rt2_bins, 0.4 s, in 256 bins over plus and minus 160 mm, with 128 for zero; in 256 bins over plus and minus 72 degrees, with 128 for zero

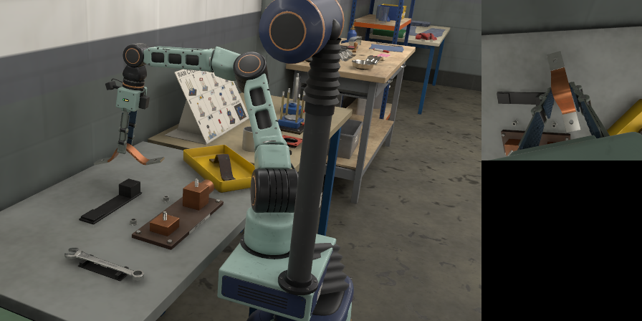R 576 -199 129, 11 8 -99, 19 -98 -6, 38. Base. Camera -272 1113 704, 31 -88 -37, -93 -36 7

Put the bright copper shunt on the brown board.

0 111 146 132 122 131 100 202 128 128 128
